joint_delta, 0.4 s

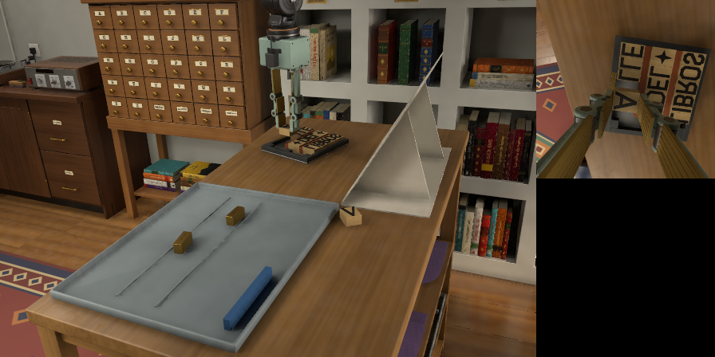R joints 33 63 64 0 53 -13, 869 -544 75, 0 0 -100, -33 -94 0, 41. Torso joints 221. Camera -442 -1117 533, 82 40 -41, 42 -91 -6

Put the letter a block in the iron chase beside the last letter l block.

R500509496500494500496
